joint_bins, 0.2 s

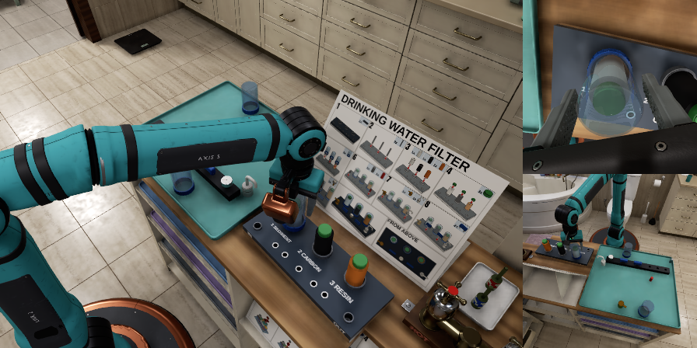R joints 33 -1 106 0 75 140, 551 -312 113, 0 0 -100, 13 -99 0, 66. Camera 48 -571 844, 55 38 -74, 54 -84 -3

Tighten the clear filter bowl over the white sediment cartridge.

128 128 128 128 127 85 154
